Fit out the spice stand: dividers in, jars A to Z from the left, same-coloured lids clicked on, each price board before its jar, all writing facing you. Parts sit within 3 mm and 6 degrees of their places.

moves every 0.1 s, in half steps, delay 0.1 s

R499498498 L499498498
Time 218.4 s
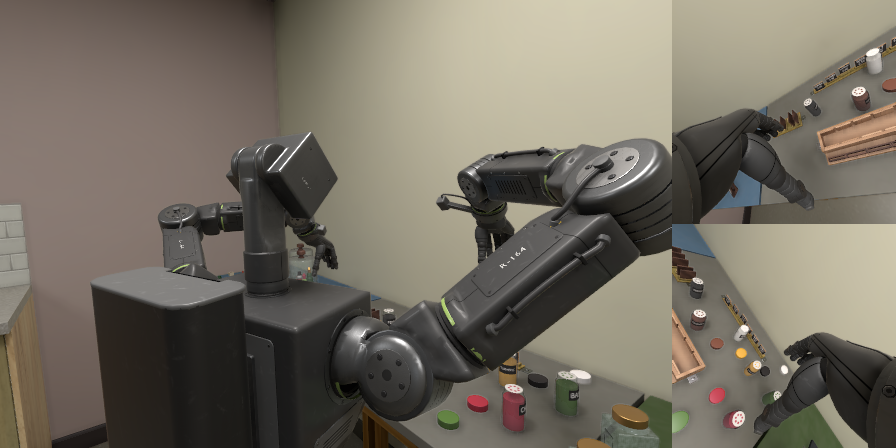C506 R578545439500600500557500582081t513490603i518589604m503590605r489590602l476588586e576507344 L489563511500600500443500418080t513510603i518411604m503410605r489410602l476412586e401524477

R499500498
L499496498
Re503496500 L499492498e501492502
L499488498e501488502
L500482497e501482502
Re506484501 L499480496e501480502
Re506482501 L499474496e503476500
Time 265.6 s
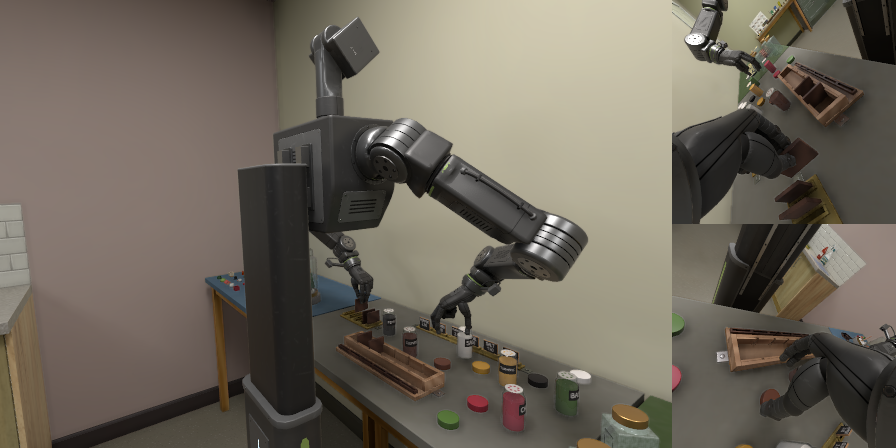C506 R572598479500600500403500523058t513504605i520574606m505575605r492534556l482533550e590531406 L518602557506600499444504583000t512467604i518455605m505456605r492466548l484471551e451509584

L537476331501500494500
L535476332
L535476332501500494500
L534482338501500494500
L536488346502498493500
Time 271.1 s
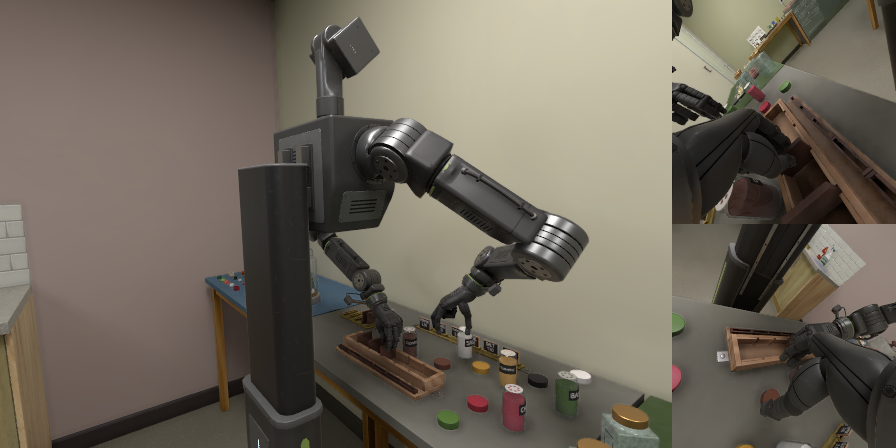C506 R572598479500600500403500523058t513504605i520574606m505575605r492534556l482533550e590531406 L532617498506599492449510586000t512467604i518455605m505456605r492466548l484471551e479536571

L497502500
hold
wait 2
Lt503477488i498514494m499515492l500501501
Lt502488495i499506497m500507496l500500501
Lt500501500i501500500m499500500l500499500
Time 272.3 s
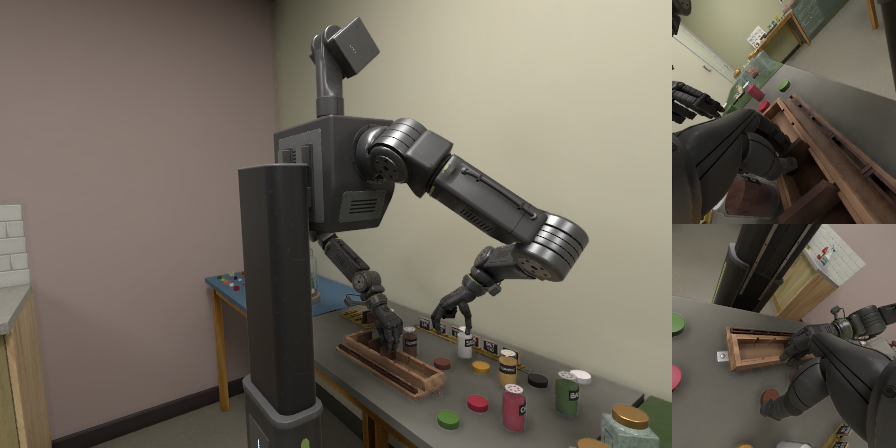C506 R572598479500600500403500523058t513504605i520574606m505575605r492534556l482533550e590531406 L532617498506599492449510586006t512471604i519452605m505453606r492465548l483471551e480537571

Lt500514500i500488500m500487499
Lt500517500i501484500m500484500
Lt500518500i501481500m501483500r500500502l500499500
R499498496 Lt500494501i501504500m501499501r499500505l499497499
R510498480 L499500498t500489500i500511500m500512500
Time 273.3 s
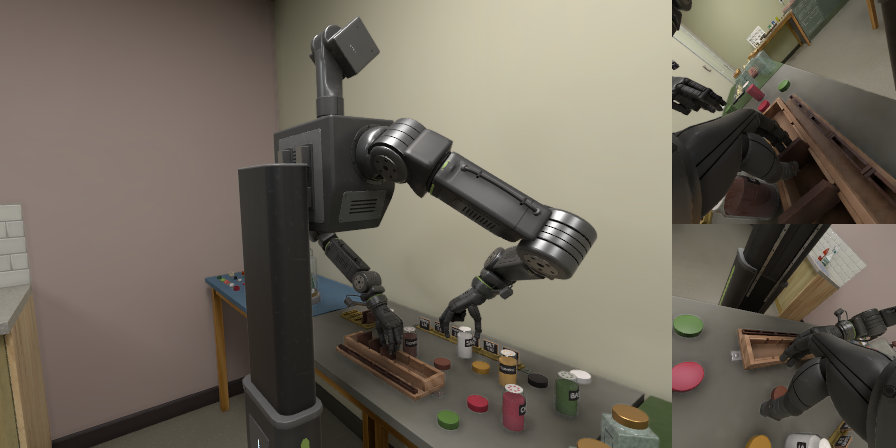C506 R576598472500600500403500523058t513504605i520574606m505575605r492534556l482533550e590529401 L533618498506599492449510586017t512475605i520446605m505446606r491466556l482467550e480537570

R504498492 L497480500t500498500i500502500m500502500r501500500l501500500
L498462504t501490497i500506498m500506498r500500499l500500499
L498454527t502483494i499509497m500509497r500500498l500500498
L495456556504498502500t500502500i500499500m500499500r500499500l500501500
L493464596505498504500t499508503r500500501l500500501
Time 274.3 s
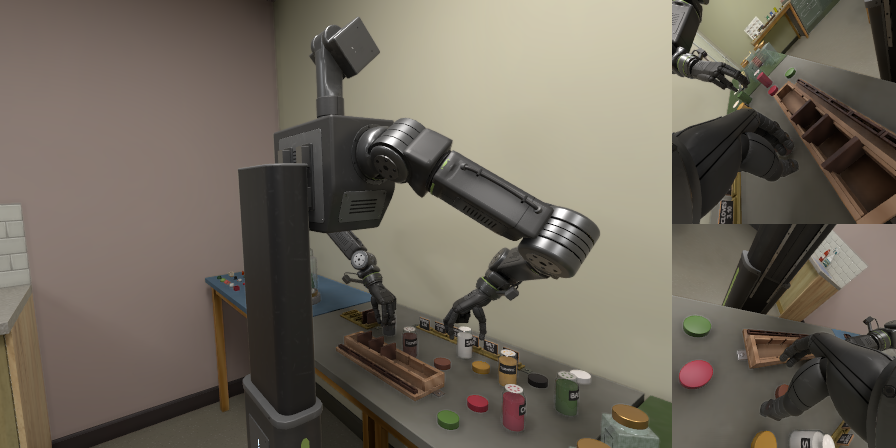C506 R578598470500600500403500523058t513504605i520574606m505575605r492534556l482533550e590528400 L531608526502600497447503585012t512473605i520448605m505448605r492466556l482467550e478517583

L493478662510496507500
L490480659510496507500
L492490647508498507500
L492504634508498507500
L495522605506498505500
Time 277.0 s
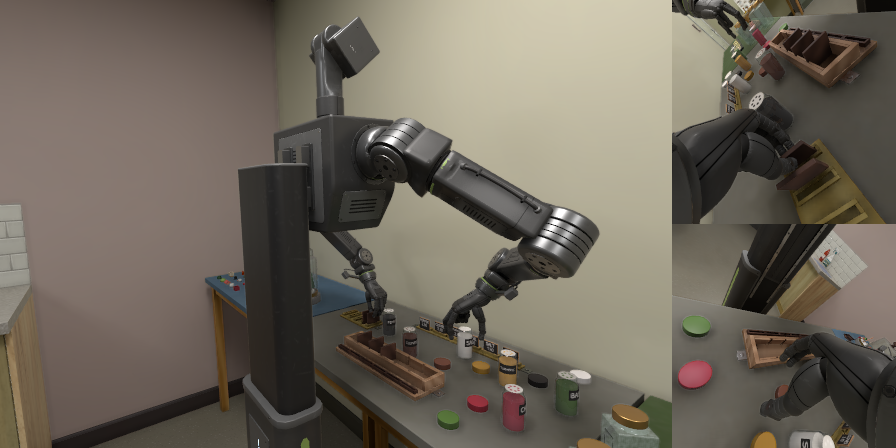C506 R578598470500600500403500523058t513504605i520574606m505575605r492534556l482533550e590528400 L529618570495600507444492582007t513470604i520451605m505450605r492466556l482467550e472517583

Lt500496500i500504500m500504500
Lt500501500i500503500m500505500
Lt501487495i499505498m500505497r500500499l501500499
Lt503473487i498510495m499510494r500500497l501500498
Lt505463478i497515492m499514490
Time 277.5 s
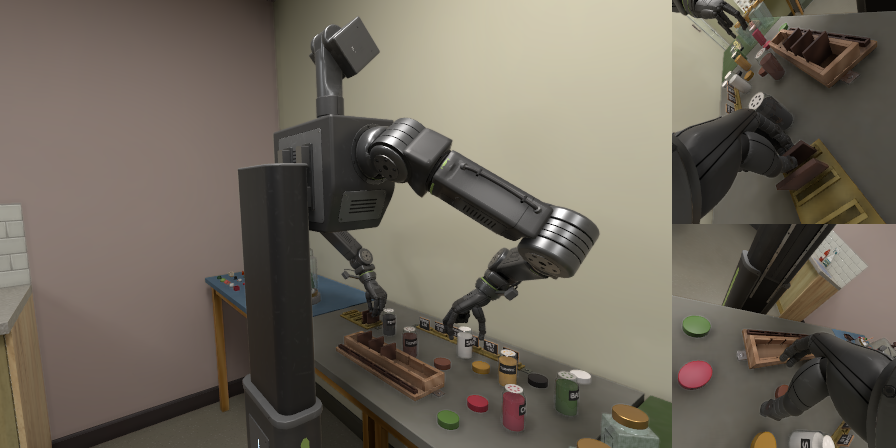C506 R578598470500600500403500523058t513504605i520574606m505575605r492534556l482533550e590528400 L529618570495600507444492582002t513469605i520454605m506454605r492466555l482467550e472517583

Lt505466480l501500498
Li497517492m499516491r500500498l500500498
Li501518492r500500498
Lt506468481i500518491r500500498l502502502
Ll502502502
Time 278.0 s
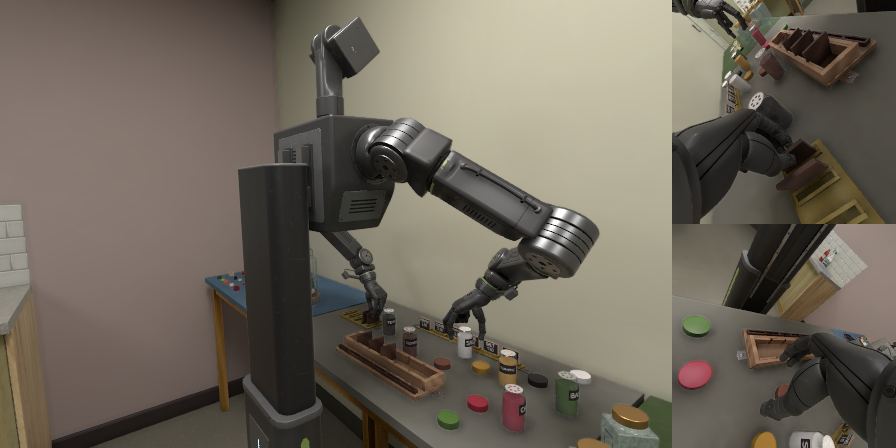C506 R578598470500600500403500523058t513504605i520574606m505575605r492534556l482533550e590528400 L529618570495600506444492582000t513466604i521454605m506453605r492467552l482467547e472518583

Ll502502502
Li496518491l502502503
hold
Ll502502503
hold
hold
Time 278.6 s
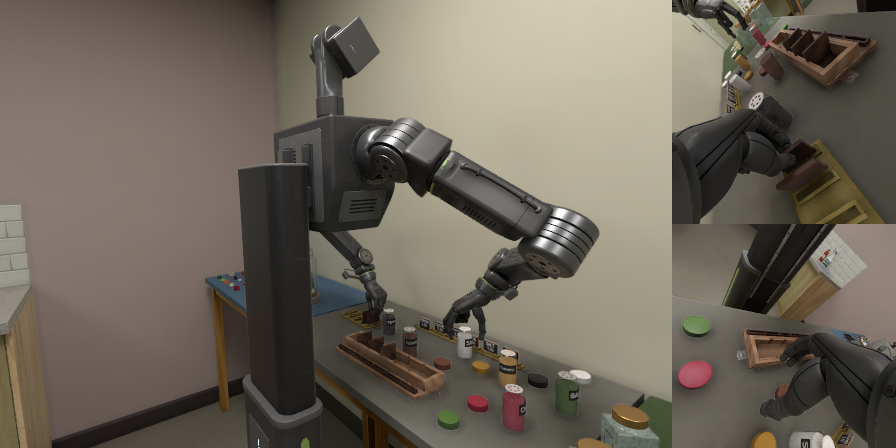C506 R578598470500600500403500523058t513504605i520574606m505575605r492534556l482533550e590528400 L529619570495600506444492582000t513466604i518454605m506454605r492467551l485472552e472517583

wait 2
L499488498
L499472498
L499448496
L499426486
L504406459500500497500
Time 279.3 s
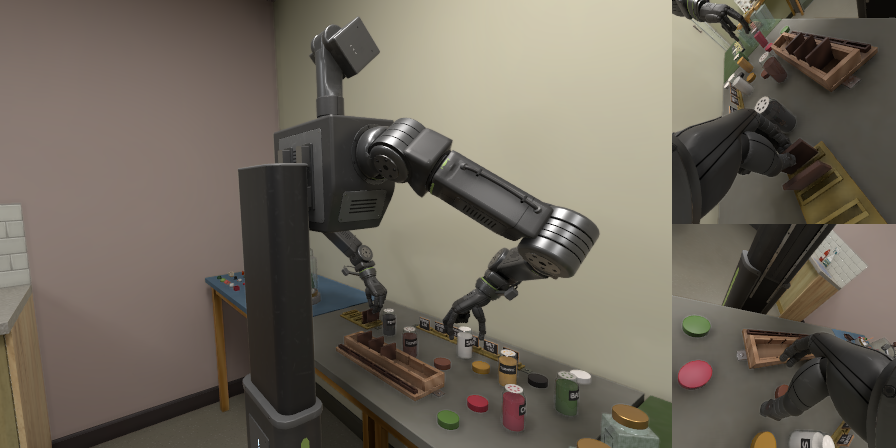C506 R578598470500600500403500523058t513504605i520574606m505575605r492534556l482533550e590528400 L529614570495600507444492582000t513466604i518454605m506454605r492467551l485472552e470515584

L508396431499500496500
L512406397498500494500e489444516
L514426373497500492500
L516450354496502491500
L518468345496502491500
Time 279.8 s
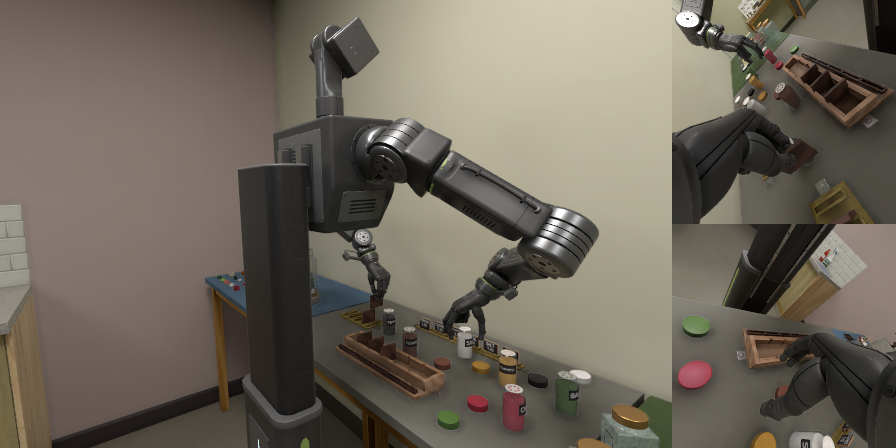C506 R577598470500600500403500523058t513504605i520574606m505575605r492534556l482533550e590528400 L531597554499600507444494582000t513466604i518454605m506454605r492467551l485472552e466504588

L517484341494502492500
L517496338494500492500
L517504338494500489500
L517508338494498489500
L517510341496498488500
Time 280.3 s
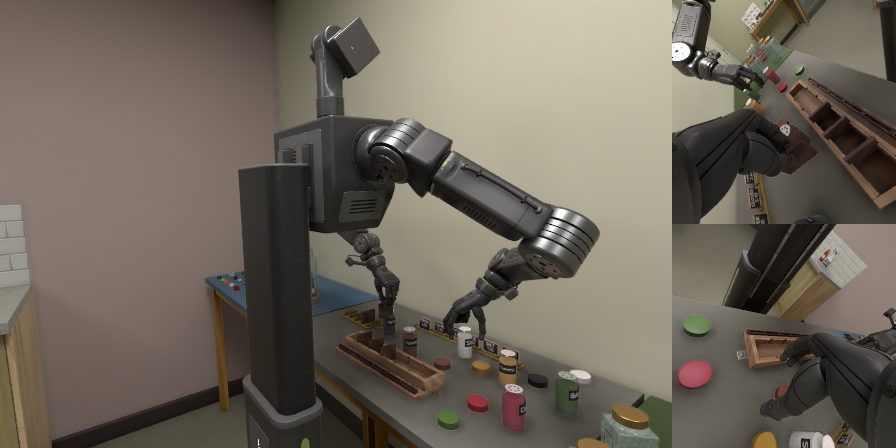C506 R578598470500600500403500523058t513504605i520574606m505575605r492534556l482533550e590528400 L535595523504600504445499583000t513466604i518454605m506454605r492467551l485472552e475511586

L518514345497498490500
L518520355497498490500
L516528369496498491500
L512540395
L508550421498500494500
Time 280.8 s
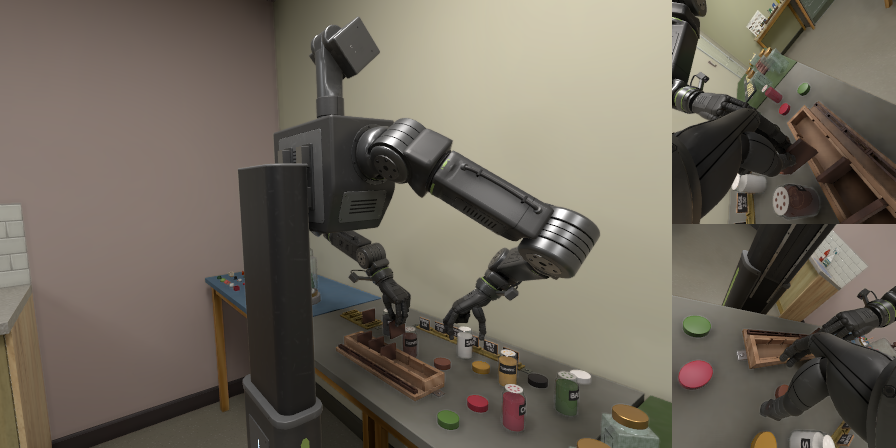C506 R578598470500600500403500523058t513504605i520574606m505575605r492534556l482533550e590528400 L539599495510600502444504583000t513466604i518454605m506454605r492467551l485472552e482532574

L503554452
L501550474
L497536490
L498522497
hold
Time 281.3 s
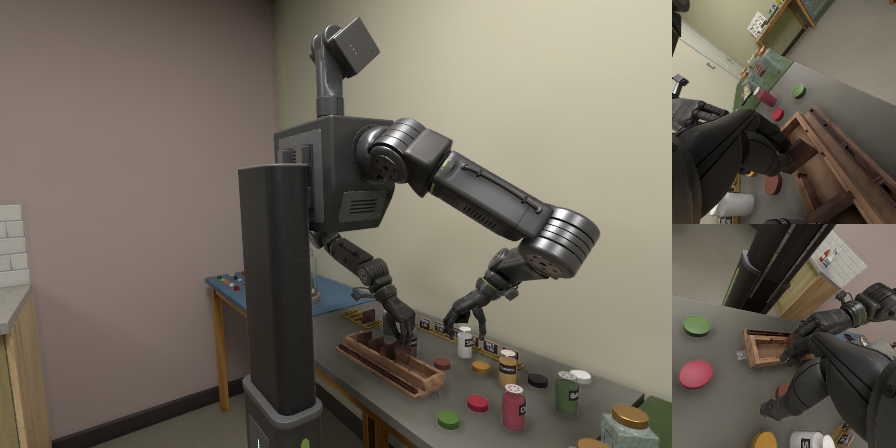C506 R578598470500600500403500523058t513504605i520574606m505575605r492534556l482533550e590528400 L540608486512599501445506583000t513466604i518454605m506454605r492467551l485472552e484542565

hold
hold
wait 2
L498500501504500502500
L497500502508500504500
hold
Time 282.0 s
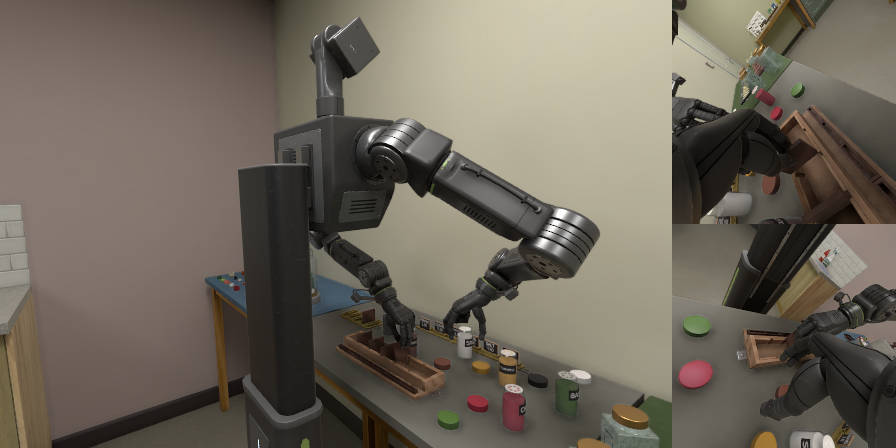C506 R578598470500600500403500523058t513504605i520574606m505575605r492534556l482533550e590528400 L540609486511599502445505583000t513466604i518454605m506454605r492467551l485472552e484542564

L496502501
L497504500
L497508500
L496510498
L493510498
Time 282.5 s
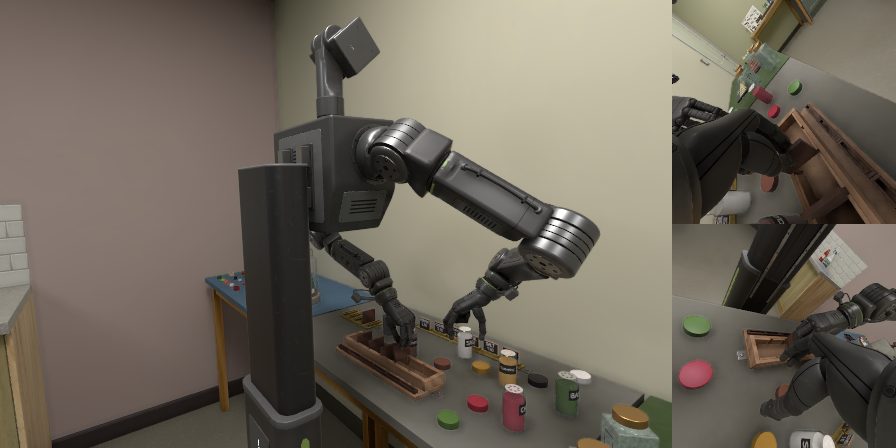C506 R578598470500600500403500523058t513504605i520574606m505575605r492534556l482533550e590528400 L540610487510599504445502583000t513466604i518454605m506454605r492467551l485472552e485543564

L494510499497500502500
L497510500496500505500
L501512502494500509500
L504514502493502510500
L504514505493500510500
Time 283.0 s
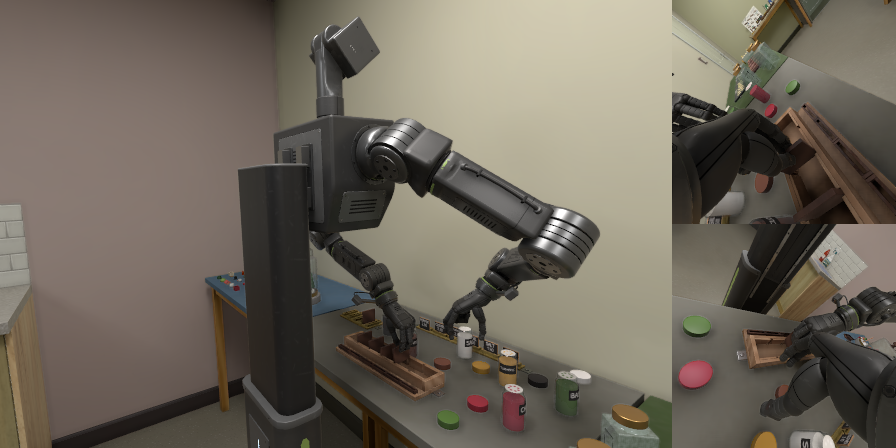C506 R578598470500600500403500523058t513504605i520574606m505575605r492534556l482533550e590528400 L539612486507600502444502583000t513466604i518454605m506454605r492467551l485472552e486543563

L504514505494500509500
L502512503495500506500
L501512502
L500512500497500502500
L498514501
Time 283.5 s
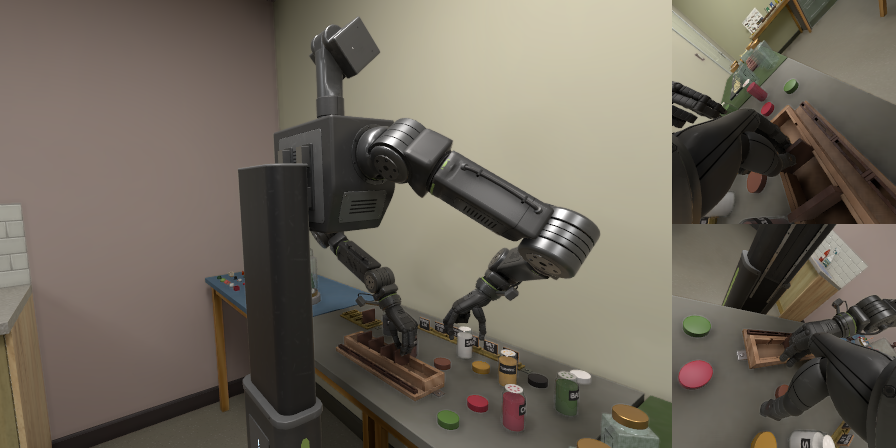C506 R578598470500600500403500523058t513504605i520574606m505575605r492534556l482533550e590528400 L540615487502600499445502583000t513466604i518454605m506454605r492467551l485472552e489541564

L498512501
hold
L497504500
hold
hold
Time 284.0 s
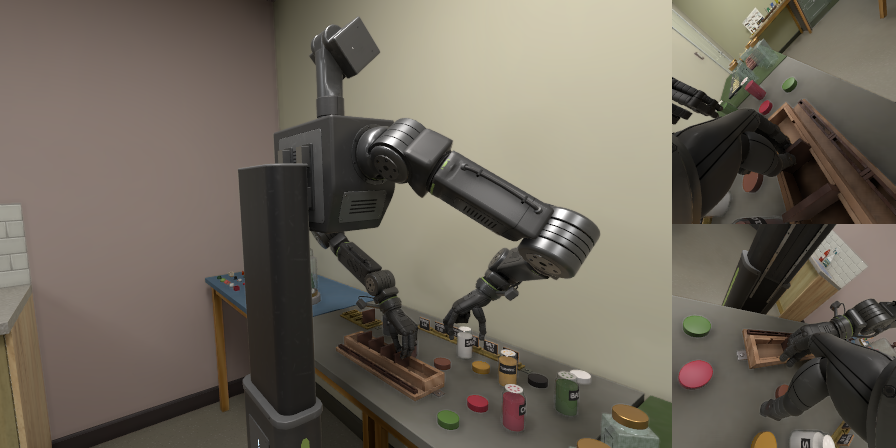C506 R578598470500600500403500523058t513504605i520574606m505575605r492534556l482533550e590528400 L540617487501600498445502583000t513466604i518454605m506454605r492467551l485472552e490542563

hold
Lt502481491i499510495m499510495l499500500
Lt500496499i500502499m500502499l499500500
Lt500501500i500499500m500499500l501500500
Lt500501500i500498500m500498500l501500500
Lt500501500i500498500m500498500
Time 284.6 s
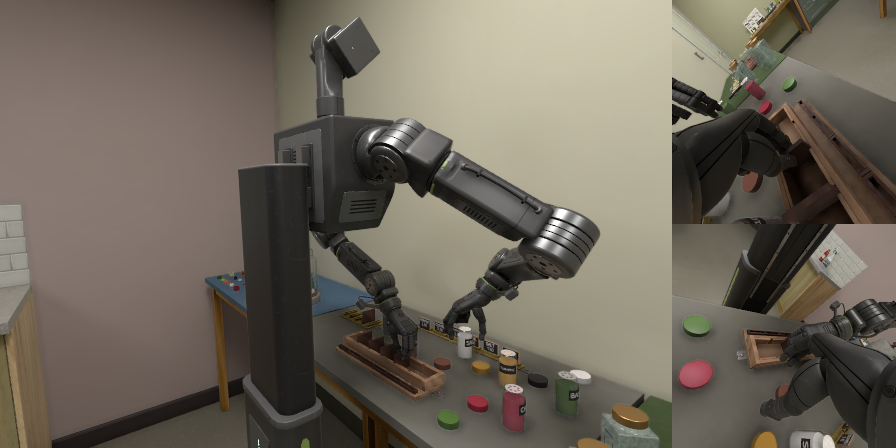C506 R578598470500600500403500523058t513504605i520574606m505575605r492534556l482533550e590528400 L540617487501600498445502583003t513468604i519453605m507453605r492467551l484472552e490542563

Lt500502500i500498500m500498500
Lt500508500i500494500m500494500r500500502l500499500
Lt500513500i500491500m499490500l499497498
Lt500517500i500486500m499485500l499498499
Lt500518500i501483501m499482500r500500502
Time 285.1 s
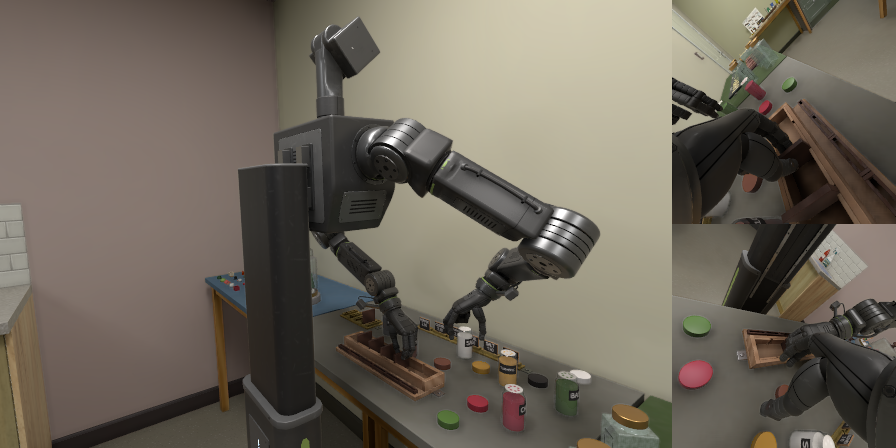C506 R578598470500600500403500523058t513504605i520574606m505575605r492534556l482533550e590528400 L540617487501600498445502583016t513475604i519447605m507446605r492467552l483471552e490542563

Lt500514501i501484501m499487501r500500503l499497499
R502498499500508500500 Lt500490500i501505500m500505500
R504496499500520500500 Lt500489500m500512500
R510496497500540500500 L497502500t500489499i500508499m500513499
R518494494500560500500 Lt500494499i500506499m500506499
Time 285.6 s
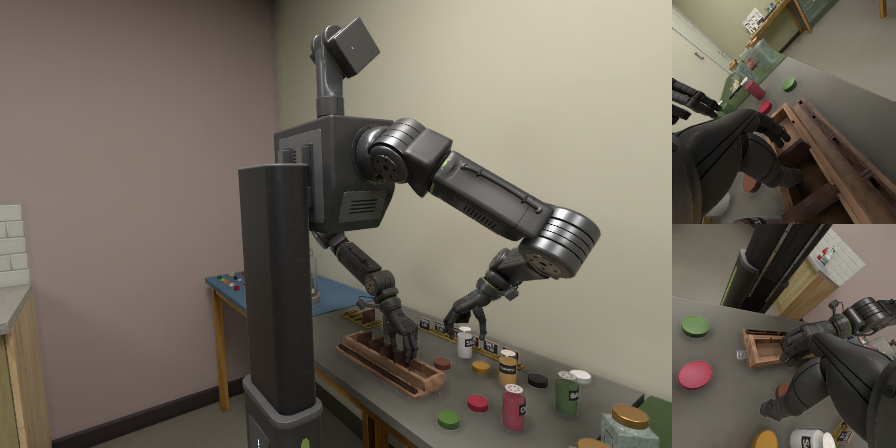C506 R578598470500600500403500526058t513504605i520574606m505575605r492534556l482533550e590528399 L540617487501600498445502583032t512482605i520438606m506438606r492467555l482467550e490542563

R524494492500578500500 Lt500495499i500503500m500501500
R528492491500590500500e485468438 Lt501485496i499508499m500505498r500499498l501500499
R531492491502598499500 L499486498t500499500i500503500m500502500r500499500l501500500
R532492493502602499500 L498468501t501492498i500505499m499506499r500500499
R532492493502602499500 L496456518t502483493i499509497m499510496r500500498l500500498
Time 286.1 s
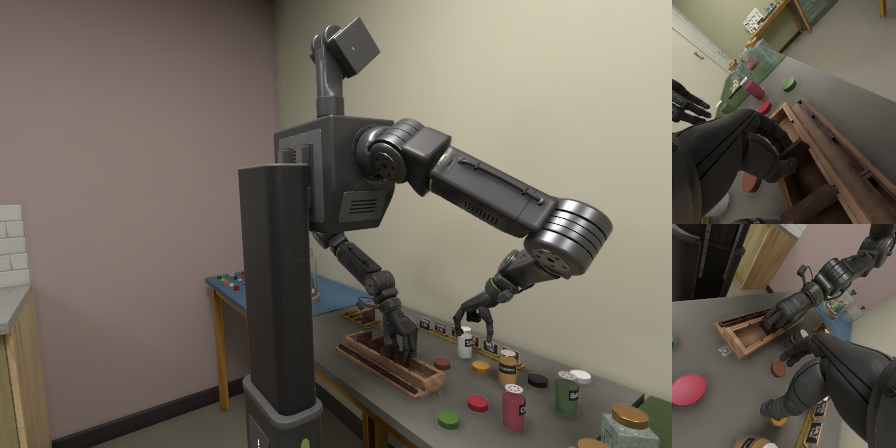C506 R583597469500600500428500570058t513504605i520574606m505575605r492534556l482533550e588523389 L540617487501600498445502583011t513470603i519446605m506446604r492466554l482467549e490542563

R531492491502602499500 L489456549t500504501i500499500m500499500r500500501l500500501
R531490491502604499500 L483464586m501496502
R531490494502604499500 L476474624i501494502e474412578
R529490495503600500500 L472480648499500498500m500497501e476390584
R528492497503594500500 L469484660497502500500e490374579
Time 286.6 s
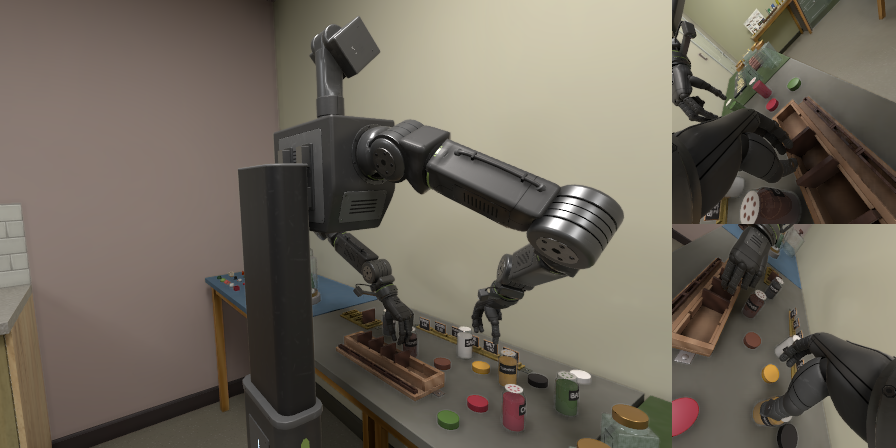C506 R590596467500600499490501600058t513504605i520574606m505575605r492534556l482533550e583519379 L538610498501600498445502583015t513474604i520446605m506446605r492466556l482467550e486533572

R524494495502576499500 L474486643e505380562
R516498495502550499500 L483488609e517402542
R510502497500530497500 L490492576500498500500e525424526
R505504496500516497500 L491494554e539434515
R502506499500510497500 L492496546
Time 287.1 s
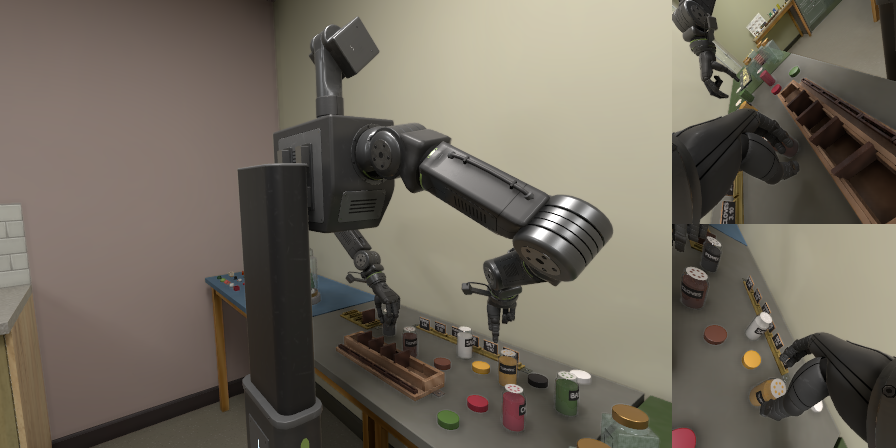C506 R594595466499600500536500593058t513504605i520574606m505575605r492534556l482533550e577522376 L534607523502600496445504584018t513476604i520445605m505445605r492466556l482467550e486513584

R502506499500508500500 L492496546502500499500
R500506500500508500500 L492496546e537452502
R502504499500508500500 L492494546e511468504
L488494550e486480508
L484494558e469484512
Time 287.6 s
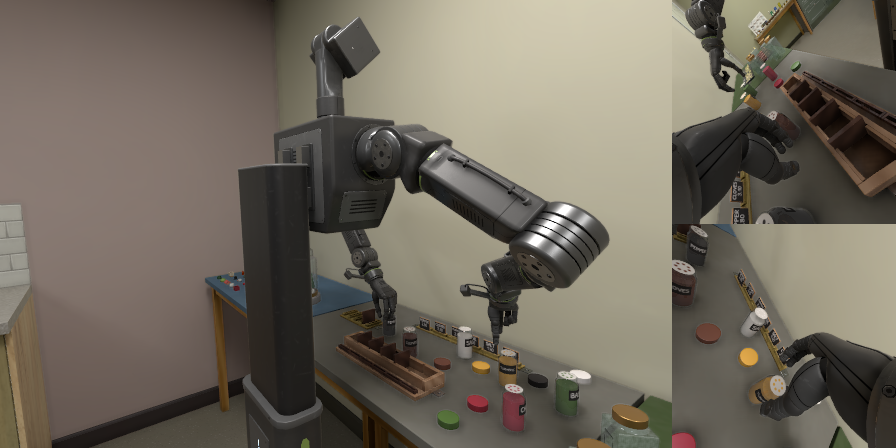C506 R595596466500600500542500591058t513504605i520574606m505575605r492534556l482533550e576524376 L533606532503600497445504583018t513476604i520445605m505445605r492466556l482467550e493502585

R497500500500502500500 L483494563498500501500e466486511
L482496569e467488510
L483494576e464486510
L481492603e453486511
L479490627500502500500e437494510
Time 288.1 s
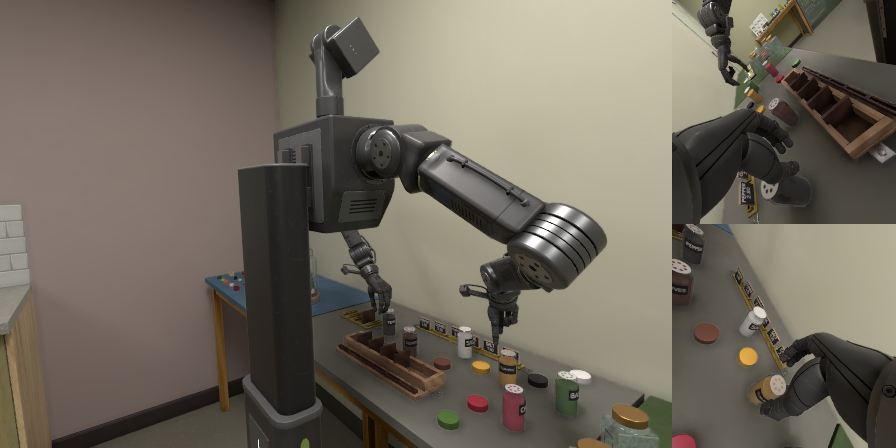C506 R595596466500600500544500590058t513504605i520574606m505575605r492534556l482533550e575525376 L530605544503600496445505583018t513476604i520445605m505445605r492466556l482467550e487499587

L474498641e429510506
L472510635500502500500e437528500
L474528611e460546493
L480544583500500500500e477558487
L488552550e492562483
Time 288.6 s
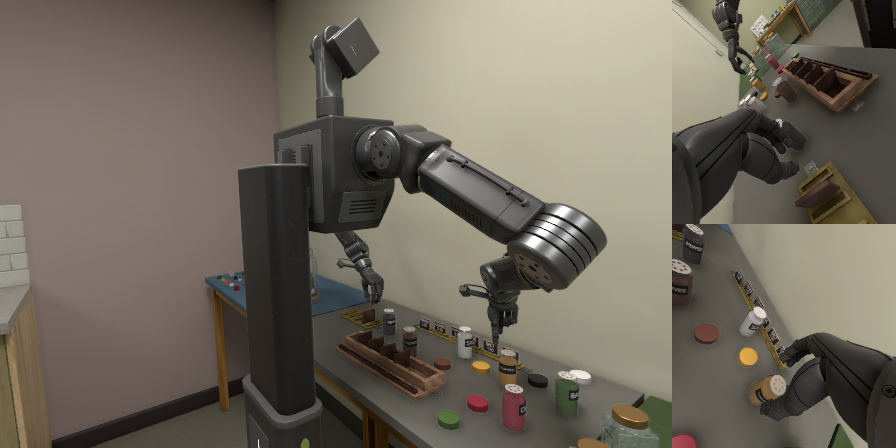C506 R595596466500600500544500590058t513504605i520574606m505575605r492534556l482533550e575525376 L527606569503600495446506584018t513476604i520445605m505445605r492466556l482467550e475502588

L493556523
L496554508
L497548500
L499532498
hold
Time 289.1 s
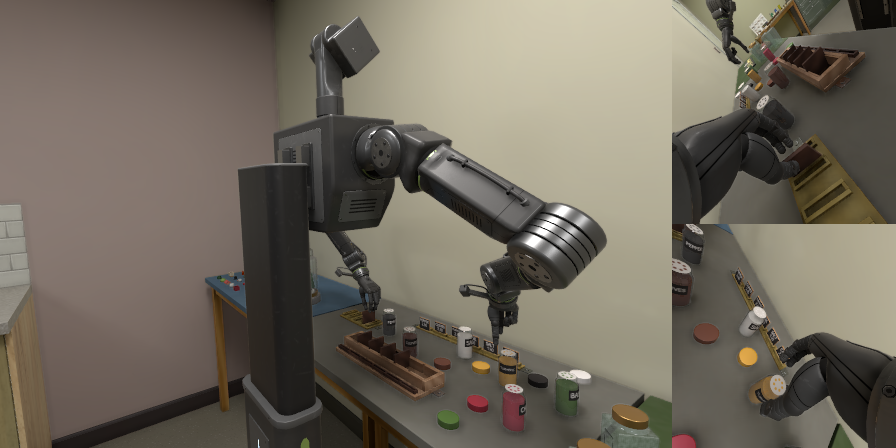C506 R595596466500600500544500590058t513504605i520574606m505575605r492534556l482533550e575525376 L525616575503600495446506584018t513476604i520445605m505445605r492466556l482467550e475513585

hold
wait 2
L499500498t500497500i500503500m500503500
L497502500t500496500i500505500m500504500
Lt500496500m500504500
Lt500496500i500505500m500505500
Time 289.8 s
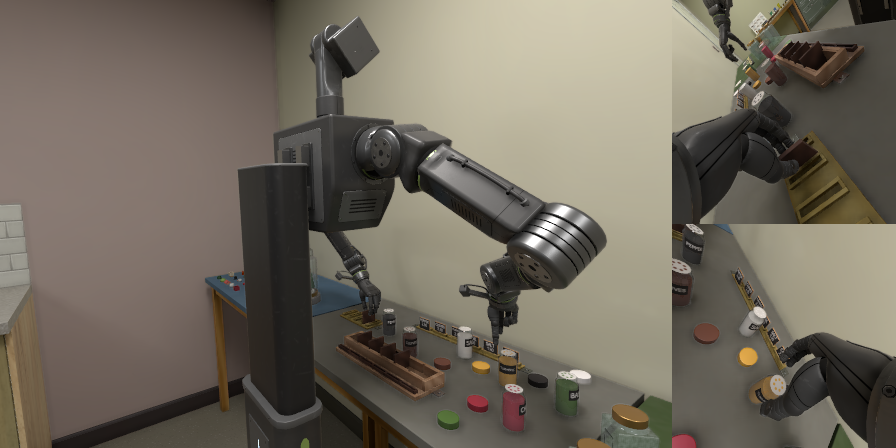C506 R595596466500600500544500590058t513504605i520574606m505575605r492534556l482533550e575525376 L525619575503600495446506584014t513474604i520447605m505447605r492466556l482467550e476515584

Lt500496500i500505500m500505500
Li500505500m500505500
Lt499496500i500505500m500505500
Lt500501500i500502500m500505500
Lt501487495i498506497m500505497r500500499l500500499
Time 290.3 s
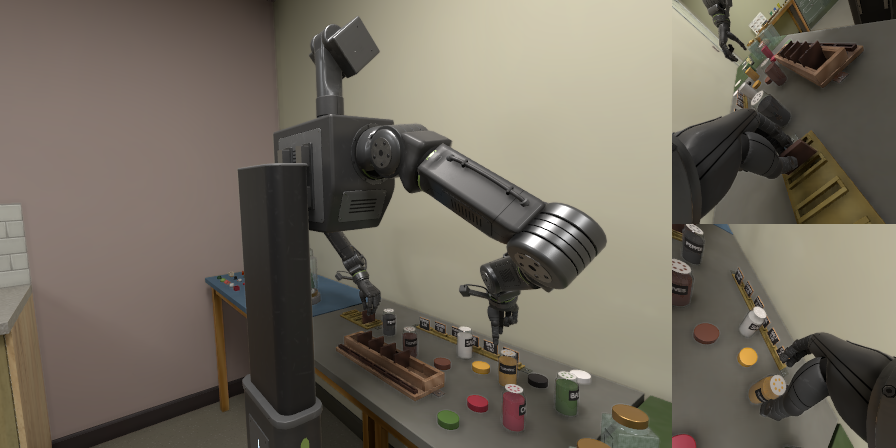C506 R595596466500600500544500590058t513504605i520574606m505575605r492534556l482533550e575525376 L525619575503600495446506584004t513470605i520454606m505454605r492466556l482467550e476515584

Lt503474487i497512494m499510493r500500497l500500498
Lt505464479i496516491m499514490
Lt505467481l501500498
Li496517492m499515491r500500498l502503501
hold
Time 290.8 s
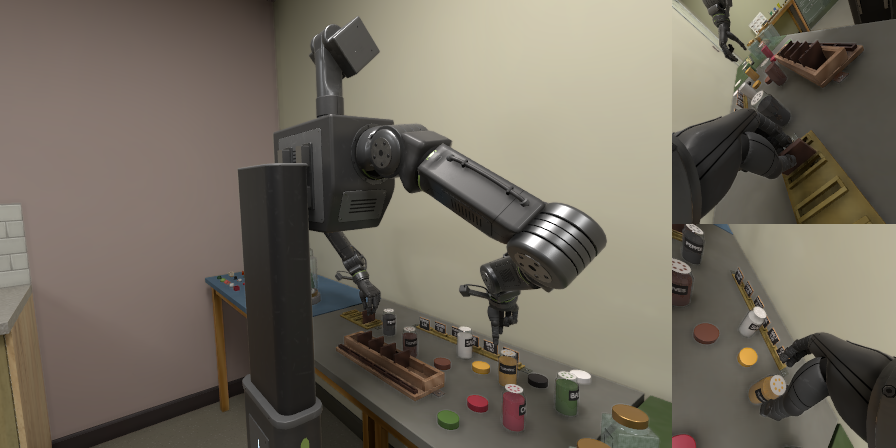C506 R595596466500600500544500590058t513504605i520574606m505575605r492534556l482533550e575525376 L525619575503600495446506584000t513467604i520455605m504455604r492466553l482467548e476515584

hold
Li497517491l502502503
hold
hold
hold
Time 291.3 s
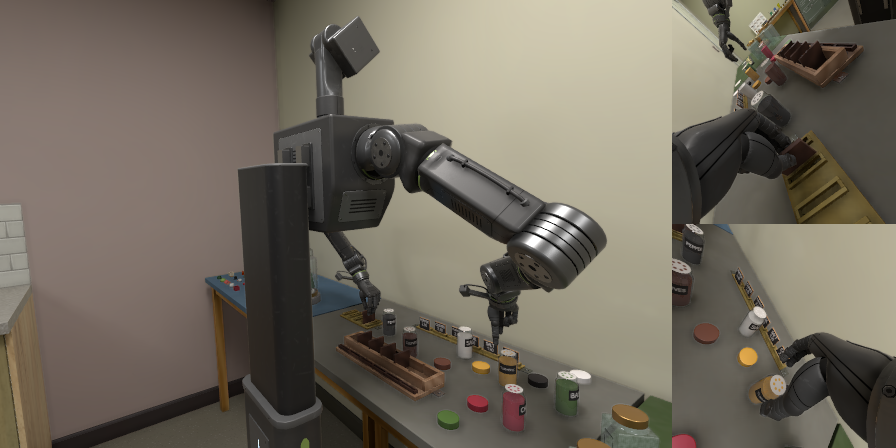C506 R595596466500600500544500590058t513504605i520574606m505575605r492534556l482533550e575525376 L525619575503600495446506584000t513467603i519455605m506455605r492466552l485471552e476515584

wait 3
L499486498
L498472497
L501446492
L501424479
L509406450e457432520
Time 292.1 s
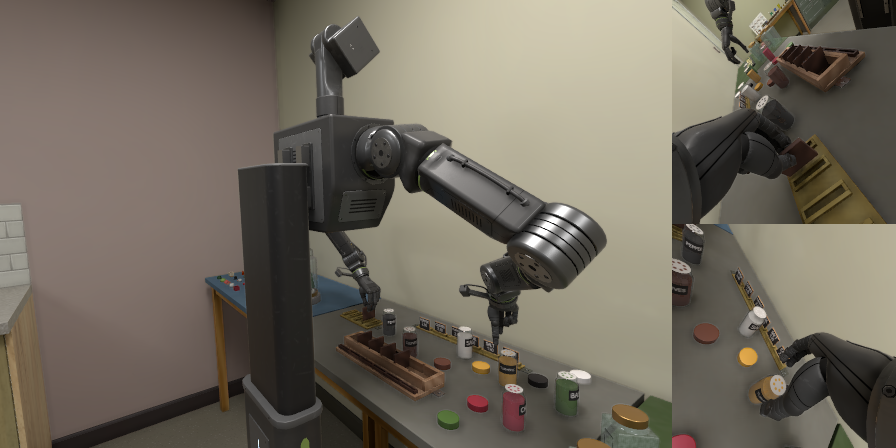C506 R595596466500600500544500590058t513504605i520574606m505575605r492534556l482533550e575525376 L525614575503600496446506584000t513467603i519455605m506455605r492466552l485471552e475512585

L517400414502500499500e457438516
L525412378500500497500e470454510
L530430356502500496500e492470506
L535454342501498494500e527492502
L537470341501498494500e574486501
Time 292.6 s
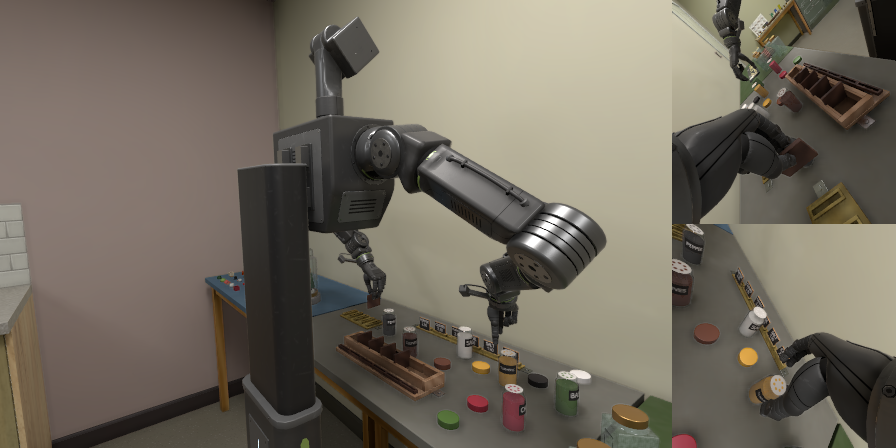C506 R595596466500600500544500590058t513504605i520574606m505575605r492534556l482533550e575525376 L529598556504600497446504584000t513467603i519455605m506455605r492466552l485471552e468501588

L530482368e593480499
R499498498 L520488404
L512494433498500497500
L504494426490506497500e522524493
L504496446496502498500e443576491
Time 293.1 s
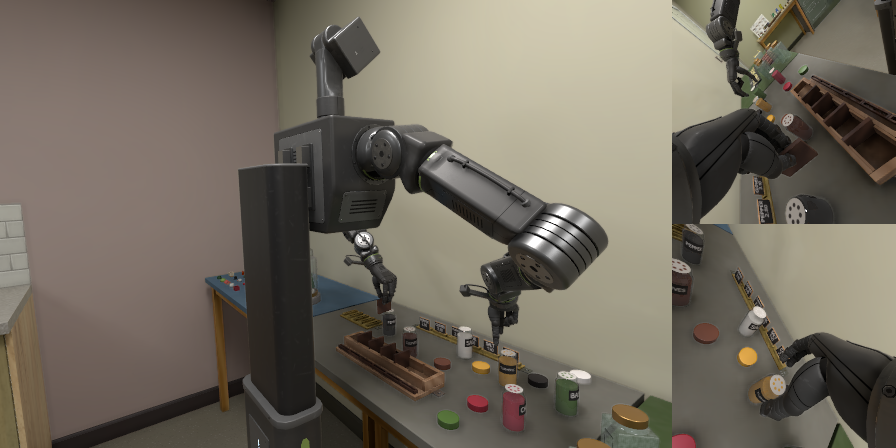C506 R595596466500600500544500590058t513504605i520574606m505575605r492534556l482533550e575525376 L535595534507600498445506584000t513467603i519455605m506455605r492466552l485471552e484496588

L503498465502498499500e417590490
L505502481e433574488
L506502475e470552488
L516500435503498498500e489570476
L526500392505498496500e494606456
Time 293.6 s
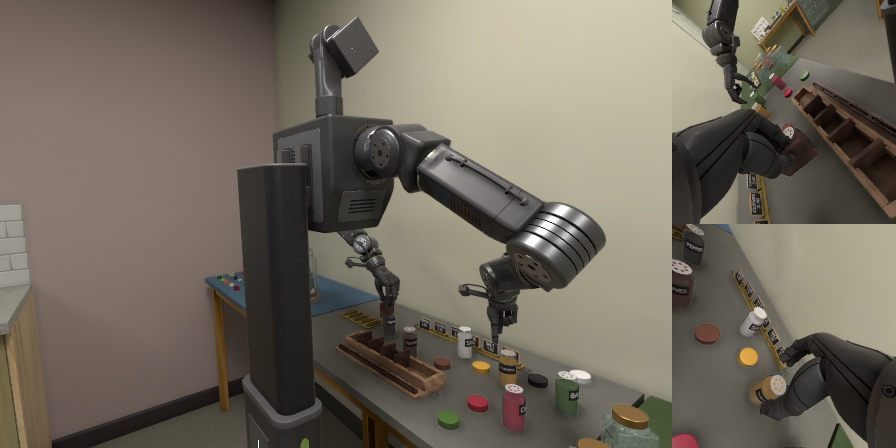C506 R595596466500600500544500590058t513504605i520574606m505575605r492534556l482533550e575525376 L536595526507600497446506584000t513467603i519455605m506455605r492466552l485471552e476509586

L532498357504498495500e498640431
L534498343505496494500e501658406
L534498340e505658385
L532504344502496493500e506650367
L530516358e504630361
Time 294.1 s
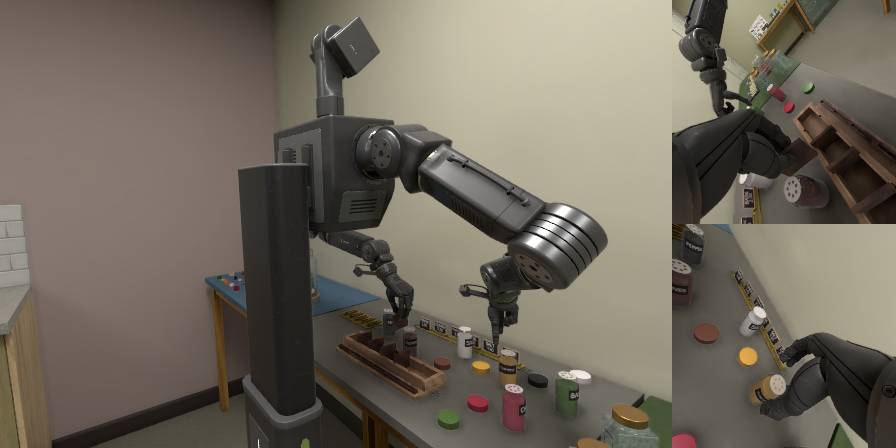C506 R595596466500600500544500590058t513504605i520574606m505575605r492534556l482533550e575525376 L542595498509600500446505584000t513467603i519455605m506455605r492466552l485471552e477534573

L527528374502498496500e499610360
L519542400502498496500e489586370
L513554425e478566386
L506558452e472546408
L501558474e471532429
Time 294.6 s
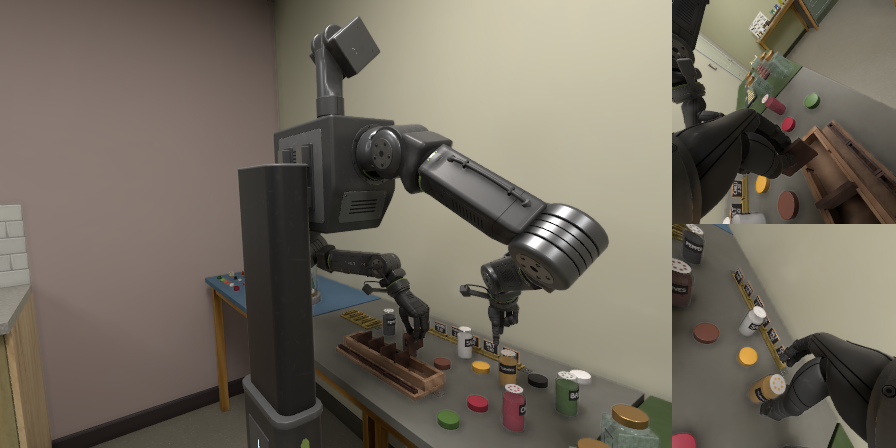C506 R595596466500600500544500590058t513504605i520574606m505575605r492534556l482533550e575525376 L548602477511599501444506583000t513467603i519455605m506455605r492466552l485471552e476555548

L497542487e475520451
L496526495e480512467
L496512498e487506480
hold
hold
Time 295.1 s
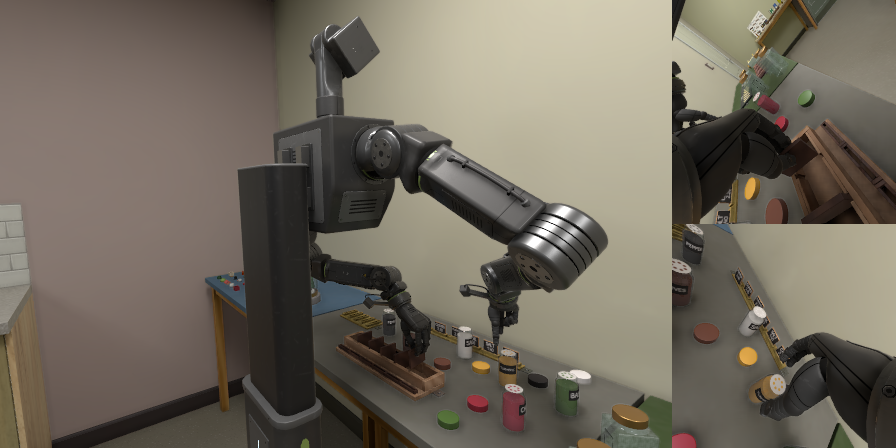C506 R595596466500600500544500590058t513504605i520574606m505575605r492534556l482533550e575525376 L548609475512599501444506583000t513467603i519455605m506455605r492466552l485471552e471559538

hold
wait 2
L498500504497504500500
L498500507496506501500
hold
L498502504
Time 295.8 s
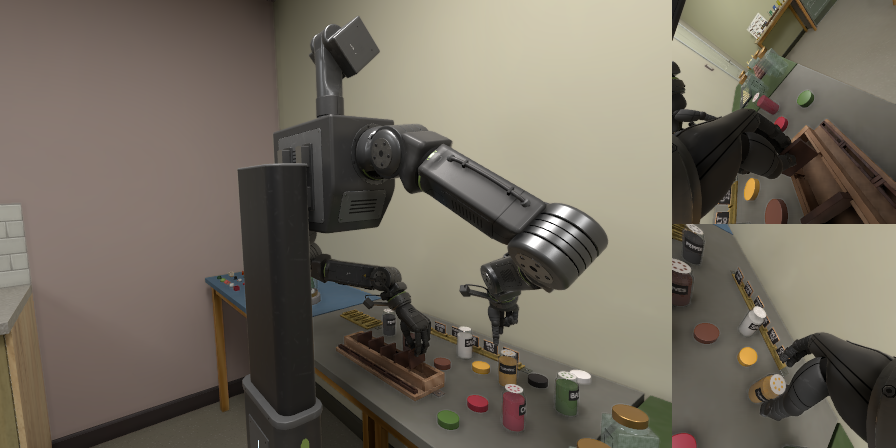C506 R595596466500600500544500590058t513504605i520574606m505575605r492534556l482533550e575525376 L548609475512599500446507584000t513467603i519455605m506455605r492466552l485471552e471559538

L497508502
L496510501
L494512499
L493510498
L496510498498500501500
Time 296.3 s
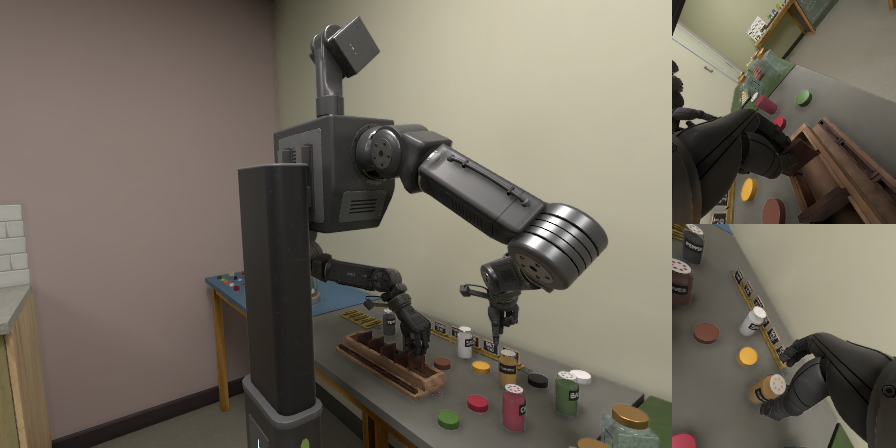C506 R595596466500600500544500590058t513504605i520574606m505575605r492534556l482533550e575525376 L547611475511599499447507584000t513467603i519455605m506455605r492466552l485471552e472559539

L497512500495500504500
L501512502493500508500
L502514503493500510500
L504514505493500510500
L504514505494500509500
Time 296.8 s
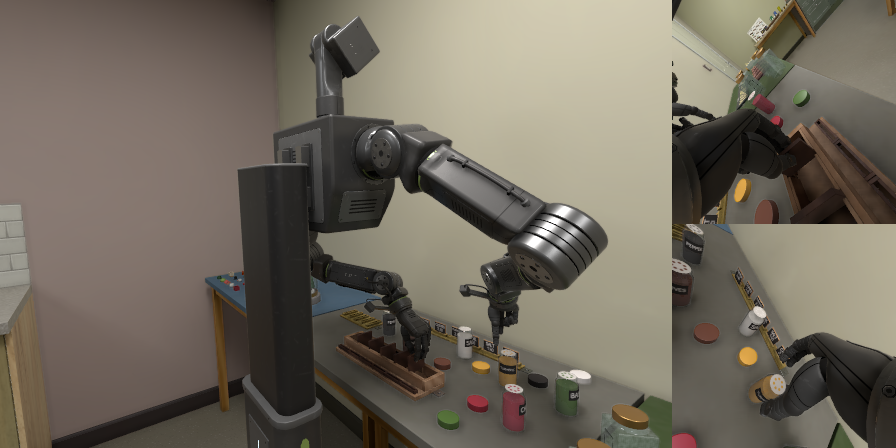C506 R595596466500600500544500590058t513504605i520574606m505575605r492534556l482533550e575525376 L547613475508600496446508584000t513467603i519455605m506455605r492466552l485471552e473559539

L504512505495500506500
L500512503
L498512501497500502500
L498514501
L498512501
